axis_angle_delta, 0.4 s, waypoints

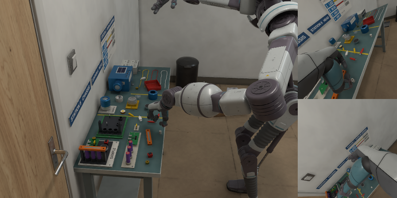R 603 26 1374, 46 73 -51, 70 -65 -30, 119, tips 21 -14 152, 30 130 154, 6 130 155. L 607 308 852, 1 0 -100, -78 62 0, 11, tips 24 -36 133, 26 -80 135, 8 -55 93. Base. Camera 504 1614 1807, 10 -85 -52, -99 -11 -1

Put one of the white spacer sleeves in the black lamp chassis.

right position: 0.1 0.0 -0.1; rotation: 0.07 0.99 0.16 0.1
left position: -0.3 1.0 -0.4; rotation: 0.30 0.04 -0.95 1.5; gripper: 1.1; thumb: 0.0 0.0 0.0; index: 0.0 0.0 0.0; middle: 0.0 0.0 0.0
base: 0.0 0.0 0.0
